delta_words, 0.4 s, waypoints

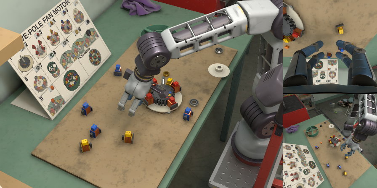R -45 861 843, -27 95 14, -42 1 -91, 33, tips 18 -24 146, 18 24 146, -18 24 147, -18 -24 147. Base. Camera 1005, -1 70 72, 100 1 0

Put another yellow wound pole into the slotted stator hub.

R left 22 down 47 near 43 tipaway 1 ccw 17 tipleft 6 close 1t500500500i500500500m500500500r500500500 B500500500
